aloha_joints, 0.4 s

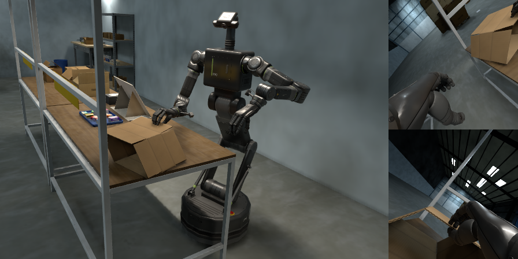R joints 18 11 -43 93 -57 -41 75, 566 -42 951, 79 5 -62, 62 4 79, 4, tips 16 39 123, 21 58 125, 4 58 125, -13 56 121, -28 56 109. L joints 32 70 -27 93 81 -56 -11, 499 432 1021, 9 -4 -100, -93 35 -10, 68, tips 15 -5 124, 21 -88 125, 4 -89 125, -13 -89 122, -27 -91 109. Torso joints 383. Base. Camera 1702 1142 1491, -73 -60 -32, -64 76 5
[0.564, 1.220, -0.465, 1.616, 1.406, -0.973, -0.187, 0.71, 0.015, -0.005, 0.124, 0.021, -0.088, 0.125, 0.004, -0.089, 0.125, -0.013, -0.089, 0.122, -0.027, -0.091, 0.109, 0.317, 0.197, -0.748, 1.630, -0.998, -0.713, 1.304, 0.04, 0.016, 0.039, 0.123, 0.021, 0.058, 0.125, 0.004, 0.058, 0.125, -0.013, 0.056, 0.121, -0.028, 0.056, 0.109, 0.383, 0.000, 0.000, 0.000]

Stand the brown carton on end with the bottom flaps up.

[0.565, 1.220, -0.464, 1.616, 1.406, -0.974, -0.187, 0.72, 0.015, -0.006, 0.125, 0.021, -0.089, 0.125, 0.004, -0.088, 0.125, -0.013, -0.089, 0.122, -0.027, -0.092, 0.109, 0.533, 0.216, -0.746, 1.802, -0.373, -1.069, 0.852, 0.00, 0.016, 0.050, 0.119, 0.021, 0.049, 0.122, 0.004, 0.056, 0.123, -0.012, 0.052, 0.120, -0.028, 0.056, 0.109, 0.382, 0.000, 0.000, 0.000]
